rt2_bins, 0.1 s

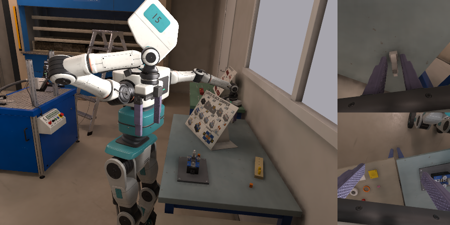R 284 -370 326, 0 0 -100, 0 100 0, 128. L 446 714 34, 9 14 -99, -84 54 0, 30. Base. Camera 683 -1097 678, -38 86 -33, 91 42 6

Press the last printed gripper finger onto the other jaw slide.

0 128 128 128 128 128 128 0 128 128 128 128 128 128 196 128 128 128
